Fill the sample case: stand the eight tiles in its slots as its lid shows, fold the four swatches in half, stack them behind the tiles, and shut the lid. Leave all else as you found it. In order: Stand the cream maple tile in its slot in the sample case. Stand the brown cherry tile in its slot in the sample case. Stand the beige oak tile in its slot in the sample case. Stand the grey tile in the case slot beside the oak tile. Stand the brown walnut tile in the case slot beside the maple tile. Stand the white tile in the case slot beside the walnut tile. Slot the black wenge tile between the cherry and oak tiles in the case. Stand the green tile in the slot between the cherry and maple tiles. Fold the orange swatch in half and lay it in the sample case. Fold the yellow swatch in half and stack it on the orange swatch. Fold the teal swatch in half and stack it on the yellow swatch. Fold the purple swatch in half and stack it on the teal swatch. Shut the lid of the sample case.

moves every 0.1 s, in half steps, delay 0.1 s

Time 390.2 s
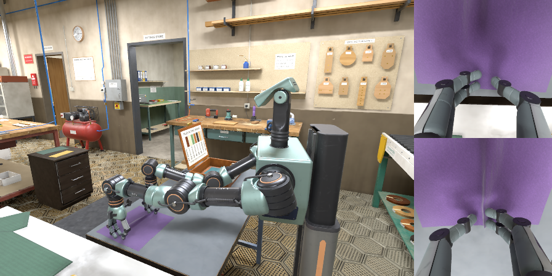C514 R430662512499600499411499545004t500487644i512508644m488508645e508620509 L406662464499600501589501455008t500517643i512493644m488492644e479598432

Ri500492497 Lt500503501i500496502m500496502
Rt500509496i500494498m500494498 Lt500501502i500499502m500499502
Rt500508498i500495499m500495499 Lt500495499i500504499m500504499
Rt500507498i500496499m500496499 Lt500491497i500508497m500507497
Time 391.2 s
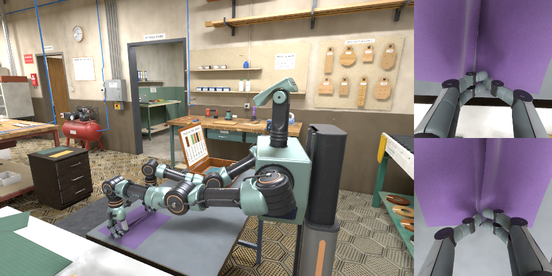C514 R430662512498600500411498545000t500490643i512507645m488506645e509621509 L406662464499600501589502455000t500508641i512500643m488499643e479599432

Rt500504499i500498500m500498500 L504498501t500504502m500497502
Rt500508497i500494498m500494498 L504492499t500504502i500497502m500497502
R500506500 L504486499t500504502m500497502
Rt500509497i500494498 L505480497t500503502i500489502m500491502
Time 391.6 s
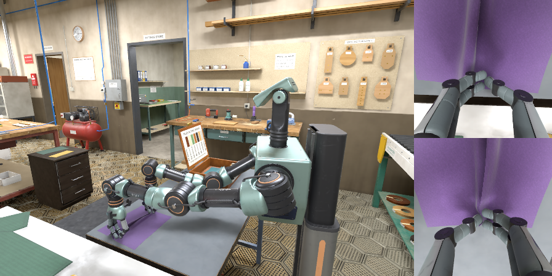C514 R430662512498600500411498545000t500491643i512506645m488505645e509621509 L406661464499600501589502455000t500512644i512497645m488496645e480600432

R502504501m500494498 L504478499
R503502499 L504478499t500503501i500490501m500491501
Rt500509496 L503478499t500510501i500486501m500487501
R503500499i500493497m500493497 L504482499i500489500m500489500
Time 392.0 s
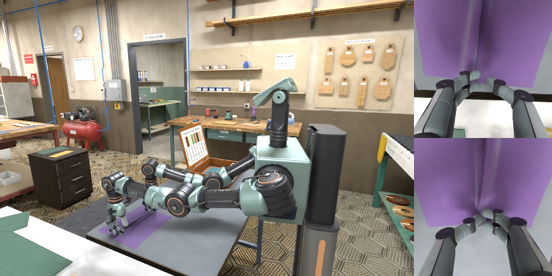C514 R430661512498600500411498545000t500491644i512506645m488505645e509621509 L406656464499600501589502455014t500517645i512485647m488485647e480601432

L503486499
R500500500 L503488499t500503500
R502498501
R502498501497500501500 Li500499500
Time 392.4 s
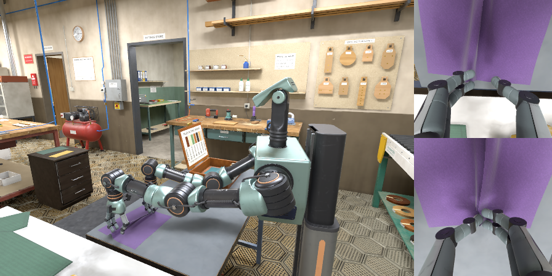C514 R430661512498600500411498545000t500491644i512505645m488505645e509621509 L406654464499600501589502455029t500524646i512478647m488477647e480601432

R503498499495500503500
R502496501493500502500
R504494501491500503500
R504494501491500503500
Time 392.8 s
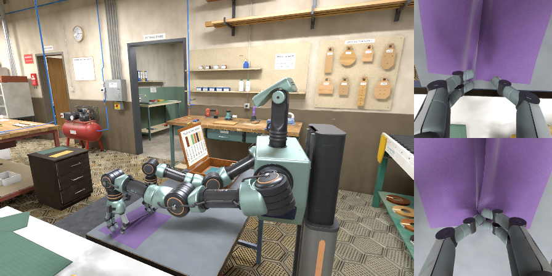C514 R430661512497600495411499545000t500492644i512505645m488505645e509622510 L406655464499600501589502455029t500524646i512477647m488477647e480601432

R504496501491500503500
R502496501491500503500
hold
hold
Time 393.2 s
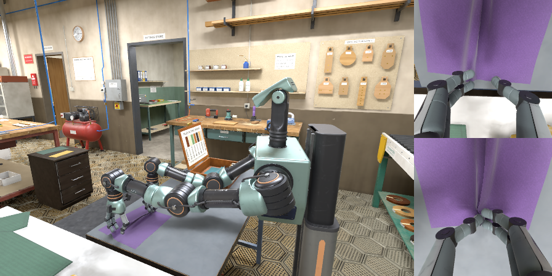C514 R430660512495599489411500545000t500492644i512505645m488505645e510623512 L406654464499600501589502455029t500524646i512477647m488477647e480601432

hold
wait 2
L507496498
hold
hold
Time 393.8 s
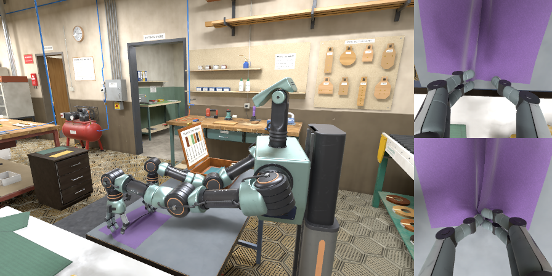C514 R430660512495599489411500545000t500492644i512505645m488505645e510623512 L406654464499600501589502455029t500524646i512477647m488477647e480602432

L504498499
hold
R503498499 L505498497
R501498490500498500500 L506498487 B501499498
R501498477 L506498475500498500500 B502497494
R498498468500496500500 L506498462500496500500 B503495490
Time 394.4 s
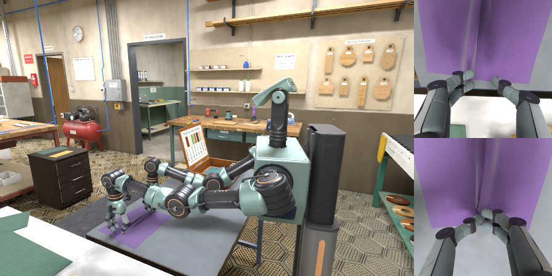C514 R430660512495599489410500545000t500492644i512505645m488505645e510623512 L406654463499600501589502455029t500524646i512477647m488477647e481605432

R497498463500494500500 L506498460500494500500 B503494487
R496498465 L508498461500494500500 B503495487
R499498470499496502500 L507498466 B503496490
R500496479 L505498477500498500500 B502497494
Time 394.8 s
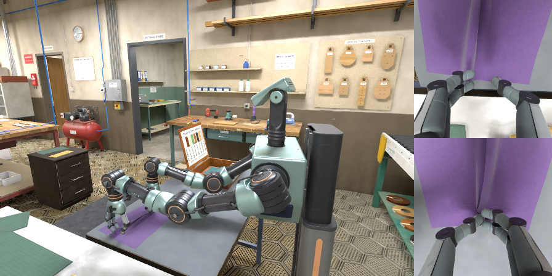C514 R430660512495599489411500545000t500492644i512505645m488505645e510622512 L406654464498600501589502455029t500524646i512477647m488477647e480612434

hold
hold
R504498499
hold
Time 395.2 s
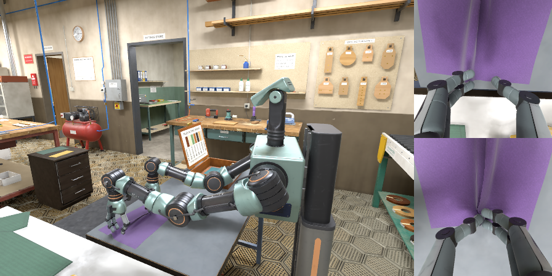C514 R430660512494599489411500545000t500492644i512505645m488505645e511622513 L406654464499600501589502455029t500524646i512477647m488477647e480612435

hold
hold
L497500503500504500500t500504500i500496500m500496500
L491502508500508500500
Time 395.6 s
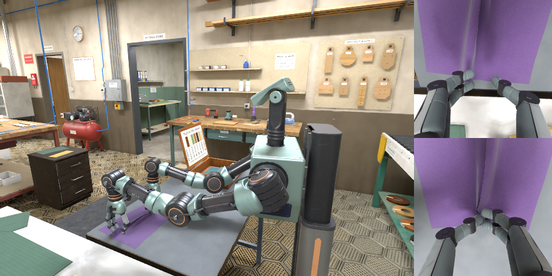C514 R430660512494599489411500545000t500492644i512505645m488505645e511622512 L406655464499600501589502454031t500524646i512476647m488477647e480611435

L488504511500508500500
L490506512500508500500
L491508510500508500500t500501500
L494512505
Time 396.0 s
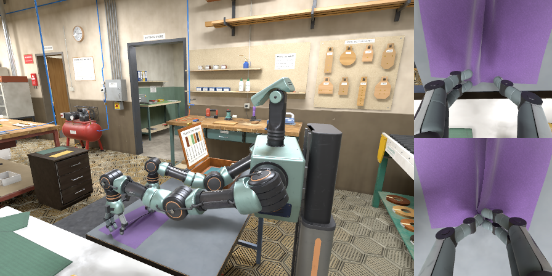C514 R430660512494599489411500545000t500492644i512505645m488505645e511622512 L403656466499600501586501449037t500528646i512473647m488473647e477605435

L499516502
L503516499
L504514499
L504514499
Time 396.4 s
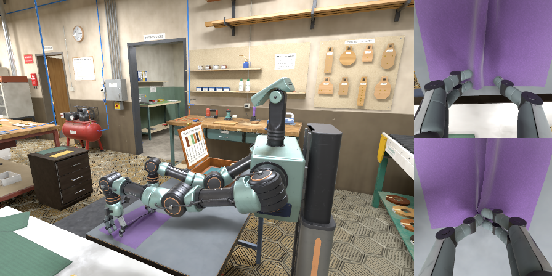C514 R430660512494599489411500545000t500492644i512505645m488505645e511622512 L402660467499600501586501449038t500528646i512473647m488473647e477603435

L504514499
L504508499
L505510497
hold
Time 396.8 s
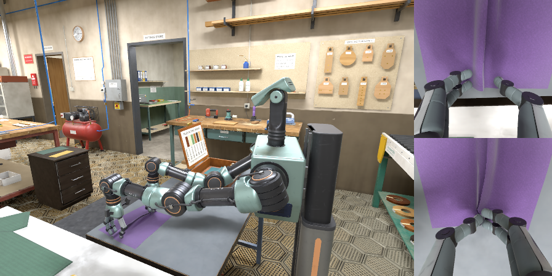C514 R430660512494599489411500545000t500492644i512505645m488505645e511622512 L403661467499600501586501449038t500528645i512473647m488473647e477602435

hold
Lt500492500i500509500m500508500
Lt500489500i500512500m500512500
Lt500497500i500512500m500512500
Lt500496499i500502499m500503499
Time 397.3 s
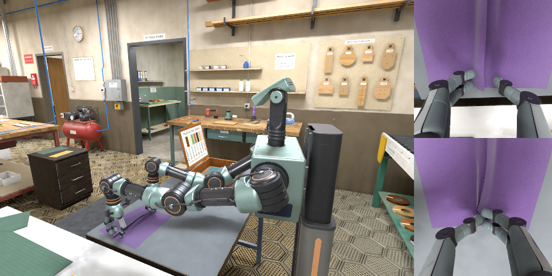C514 R430660512494599489411500545000t500492644i512505645m488505645e511622513 L403661466500600501586501449027t500525646i512483647m488481647e477602435

Lt500488497i500506498m500506498
Lt500481494i500510496m500510496
Lt500479493i500512496m500512496
Lt500483494
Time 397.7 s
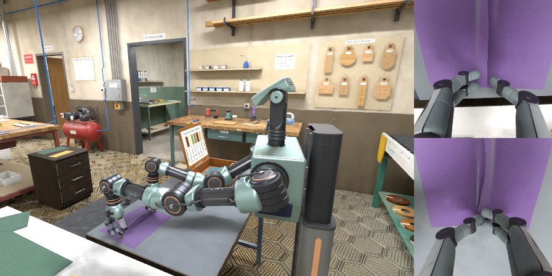C514 R430660512494599489411500545000t500492644i512505645m488505645e511622513 L403662467500600501586501449005t500512642i512491644m488489644e477602435

Lt500491497i500506498m500507498
L507502498500502500500i500505499m500506499
Lt500497500i500505499
Lt500510506i500494504m500493504
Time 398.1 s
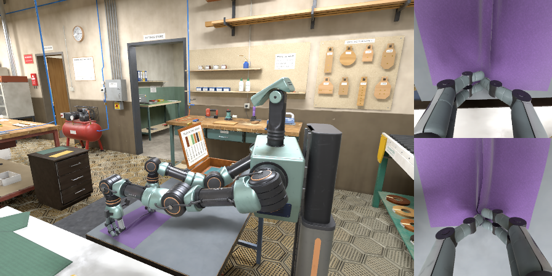C514 R430660512494599489411500545000t500492644i512505645m488505645e511622512 L402662467499600501585502448000t500504639i512495643m488494643e477603435

Lt500503504i500499502m500498502
Lt500508505i500493504m500493504
Lt500508504i500492503m500493503
L504498499500500500500t500510504i500491503m500492503
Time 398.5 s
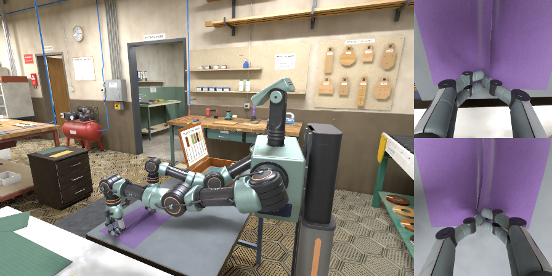C514 R430660512494599489411500545000t500492644i512505645m488505645e511622512 L402662467499600502585502448000t500507643i512493645m488492645e477602435

Lt500511504i500490503m500492503
Lt500511504i500492503m500493503
Lt500510504
Lt500510504m500495502
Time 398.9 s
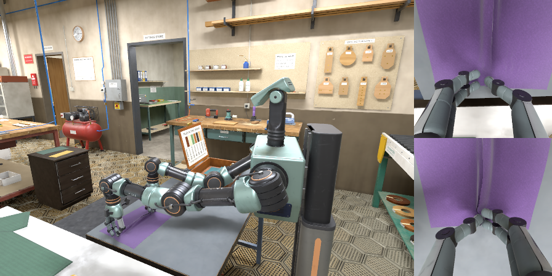C514 R430660512494599489411500545000t500492644i512505645m488505645e511622512 L402661467499600502585502448010t500513645i512485647m488486647e477602435

hold
L508504496500498500500m500498501
L510498495501490498500i500499500m500499500
L512490495501486498500i500502499
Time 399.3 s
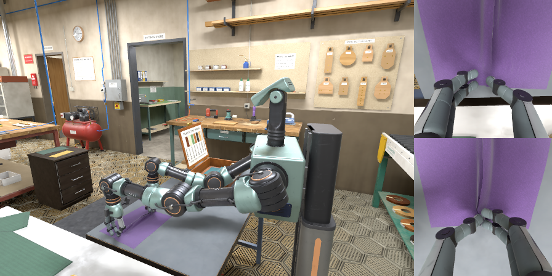C514 R430660512494599489411500545000t500492644i512505645m488505645e511622512 L402661467499600502587502450015t500516647i512483648m488484648e477604435

L511482493499490502500i500504498m500502499
L515478492501496504500t500492499i500508499m500508499
L525482487504498508500t500489498
L535488482504500508500t500489498i500506500m500507499
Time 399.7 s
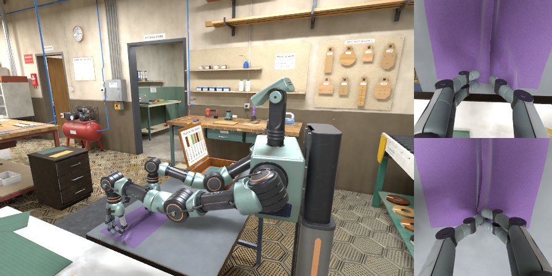C514 R430660512494599489411500545000t500492644i512505645m488505645e511622512 L405657465496600503589505454007t500514647i512489647m488489647e480612435

L543498476504500508500t500491498i500506499m500507499
L543502476504500508500t500496498i500502499m500502499
L543508476504500508500t500493497i500505498m500506498
L535510482504500508500t500489495i500508497m500508497
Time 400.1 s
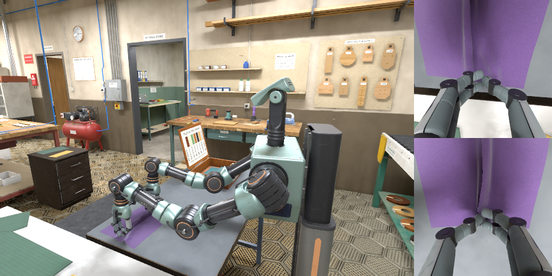C514 R430660512494599489411500545000t500492644i512505645m488505645e511622512 L413658461490599506588512455000t500506645i512494646m488494646e489628433

L525516487t500488494i500509496m500509496
L517518493t500493497i500506498m500506498
L509516497t500491496i500507497m500508497
L505514497t500491496
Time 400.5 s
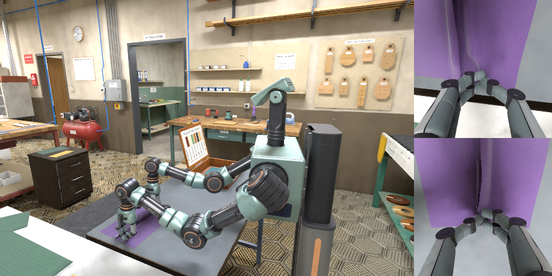C514 R430660512494599489411500545000t500492644i512505645m488505645e511622512 L416661459488599507588514455000t500503644i512496645m488496646e494633431

L503510499m500508496
L505512497i500508497
L508512496t500492496
L513512494
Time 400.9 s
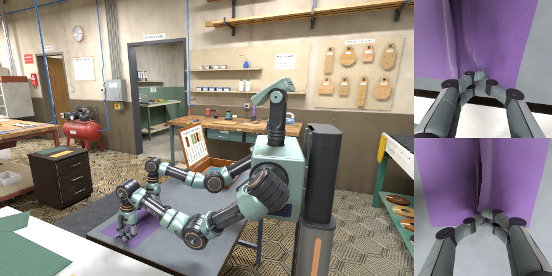C514 R430660512494599489411500545000t500492644i512505645m488505645e511622513 L416662459487599507588515455000t500500643i512496645m488498645e494633431

L517512493
L518512491
L519514492i500510496
L519514492
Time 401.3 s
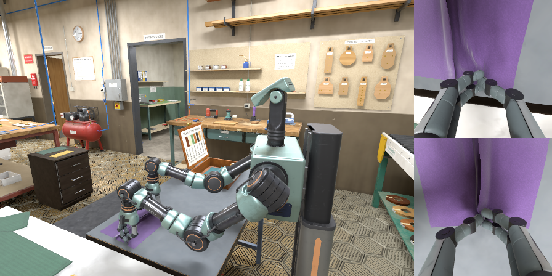C514 R430660512494599489411500545000t500492644i512505645m488505645e511622513 L418661458487599508588515455000t500499643i512494646m488497645e496635431

L519514492
L519512492
L519512492
L519514492
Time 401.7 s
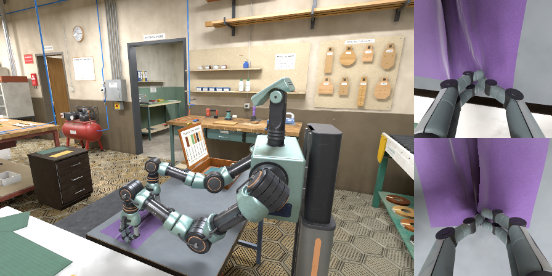C514 R430660512494599489411500545000t500492644i512505645m488505645e511622513 L420661457487599508588515455000t500499643i512494646m488497645e497637431

L517514493
L517510493
L514504494499500497500
L508496496500500500500
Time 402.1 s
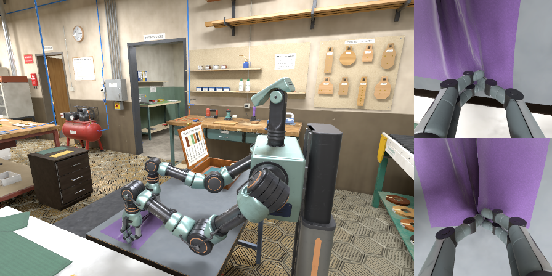C514 R430660512494599489411500545000t500492644i512505645m488505645e511622512 L422661456487599508588515455000t500499643i512495646m488497645e499638430

L500486500
L492476506t500495497i500508497m500507497
L482472511499500497500t500504500i500499499m500498500
L474476517497500495500t500517502i500488500m500486501
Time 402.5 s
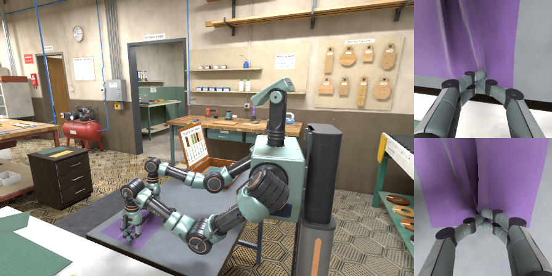C514 R430660512494599489411500545000t500492644i512505645m488505645e511622512 L421658457487599508588515455000t500501643i512496646m488497645e496636431

L467480519496500492500t500522503i500482501m500482502
L464484520495500490500t500521503i500483502m500481502
L465490518493500489500i500489501m500489501
L470494516495500490500
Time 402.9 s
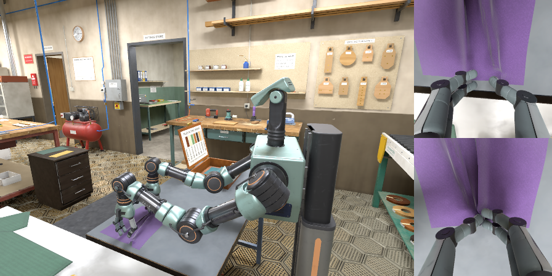C514 R430660512494599489411500545000t500492644i512505645m488505645e511622512 L413655461495600504589506455026t500522646i512479647m488479647e487624433

L477496514496500492500
L484496510497500495500
hold
hold
